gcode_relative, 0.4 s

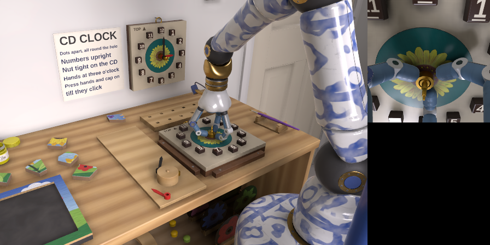R 430 14 31, 0 0 -100, -48 -88 0, 26, tips 0 -21 131, 18 8 132, -18 12 132. Base. Camera -166 559 489, 71 -53 -46, -58 -81 3

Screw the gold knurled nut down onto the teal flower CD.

G91 G1 X1.8 Y0.0 Z-0.1 A-0.3 B-0.4 C46.8 S27.2
M100 (thumb) 0.0 -0.9 1.1
M100 (index) 0.2 1.2 0.0
M100 (middle) -1.0 -0.3 -0.5
